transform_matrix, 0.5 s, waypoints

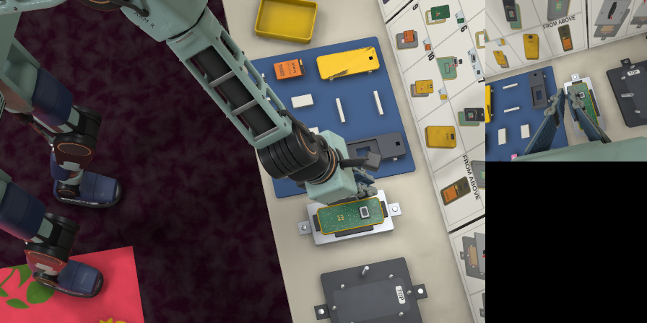R 729 -46 897, 45 19 -87, 37 -93 -1, 8. Camera 654 -508 2194, -10 34 -94, 98 18 -4
matrix: 0.810 0.372 0.454 0.729 0.321 -0.928 0.187 -0.046 0.491 -0.006 -0.871 0.897; gripper: 0.008

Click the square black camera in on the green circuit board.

matrix: 0.805 0.370 0.464 0.757 0.320 -0.929 0.186 -0.068 0.499 -0.001 -0.866 0.875
